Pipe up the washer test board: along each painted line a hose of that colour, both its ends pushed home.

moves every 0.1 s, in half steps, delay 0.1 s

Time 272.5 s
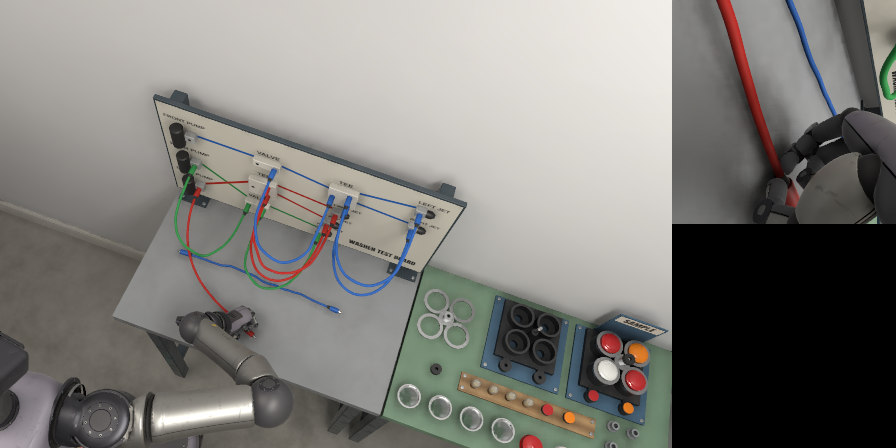C563 R483859351529593477562500579000t515530588i516547589m505536559r492534553e499777296

Rt500504499i500496499r500500498
Rt500501500i499498500m500500497r500500498
Rt500502500r500500498
Ri500497500m500500497r500500498
Rr500500498
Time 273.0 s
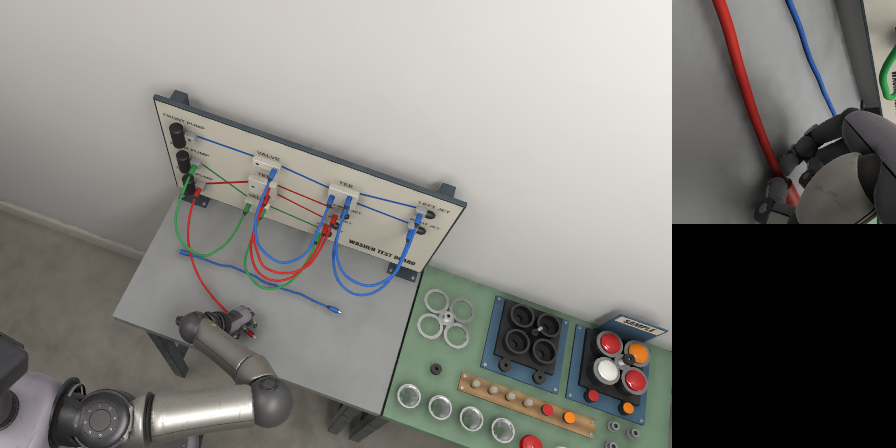C563 R483859351530593477562500579000t515530589i516547590m505536555r492534550e499777296

Rt501504499i501496499r500501498
R498498502494496499500t501507497i501494497m500501499
R497494504488492498500t501509496i501492496
R497486508476482498500t501510495i502491495m500501499r500501499
R494478513466470499500t501506498i501494498m500501499e499492504
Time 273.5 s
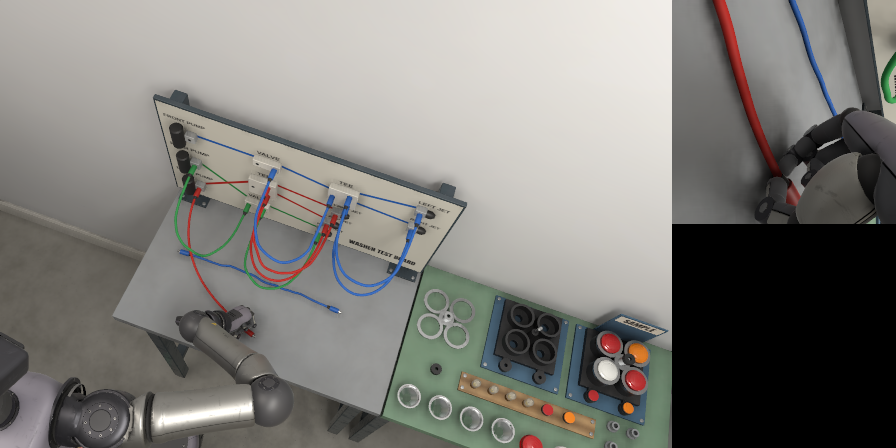C563 R483858351531591473559504581000t515531589i516546591m505537553r492535548e499777296

R489472517455456501500
R483470522451446503500r500501499
R476464525449438505500i500494497
R471458530449434505500
R466448535451432505500
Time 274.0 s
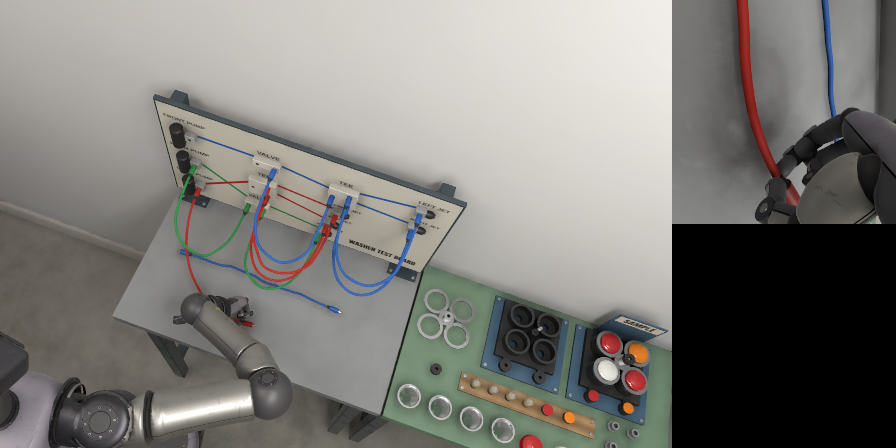C563 R480852355541581459529531590000t514531590i516546592m505538553r492536546e498774300

R461436543451430505500
R454420552453430503500
R449402561455428503500
R445386573455428503500e467446572
R448374581455428501500e461440573
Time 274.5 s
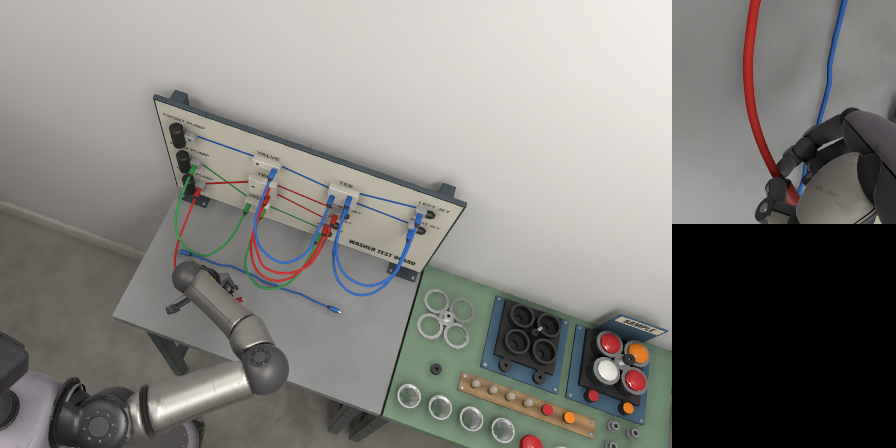C563 R473837365559569459487559580000t514531590i516546592m505538553r492536546e495765311

R454368592458426500500e452442578
R465366600460426496500e444440577
R484378607465424491500t501508496i501493496e441446572
R505392614470422485500t501509496i502492495e442458566
R533414618477422480500t501510495i502490494e449472555
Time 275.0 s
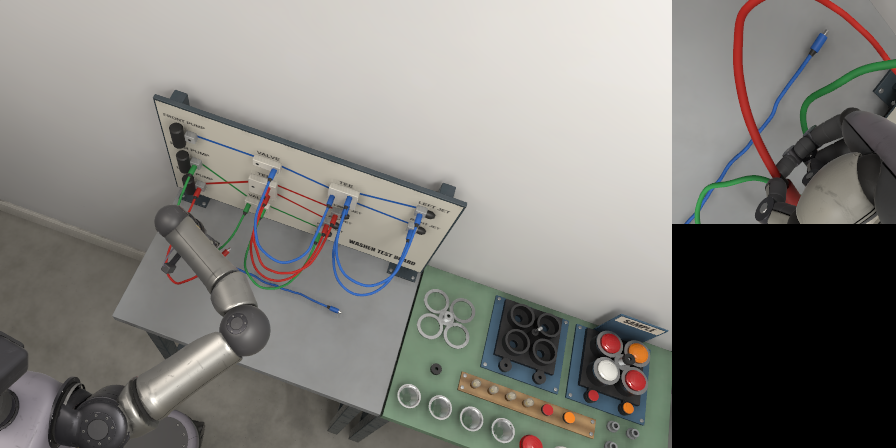C563 R468813385578558476457577548000t514531590i516546592m505538553r492536546e484755326

R553434619483424477500t502512494i502489493e459484545
R563458610489432478500t502513493i502488492e468496536
R563476596493440481500t502514492i502486491
R548488574496456487500
R533496553497468492500
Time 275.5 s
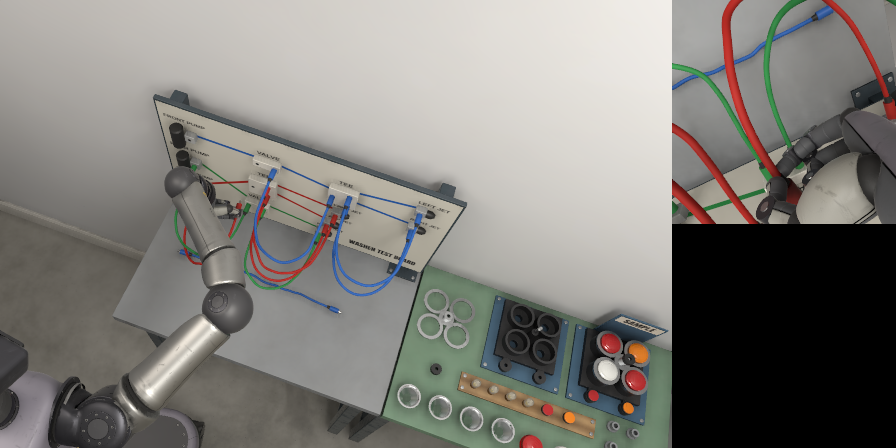C563 R479804407588547508453586521000t514532590i516546592m505538553r492536546e478753333

R518500531
Rt502510495i502490494
Rt501506497i501493496
R498498500
hold
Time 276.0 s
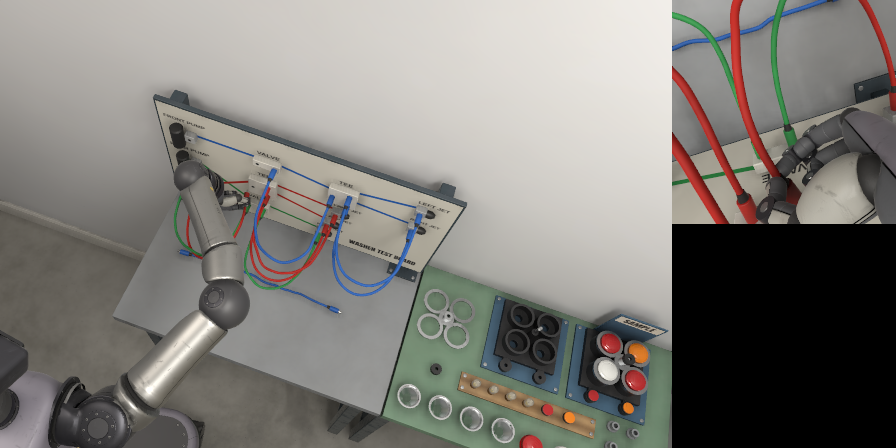C563 R482804411588545515453587516000t514531590i515546592m505538553r492536546e477754334

hold
hold
hold
R497496495
hold
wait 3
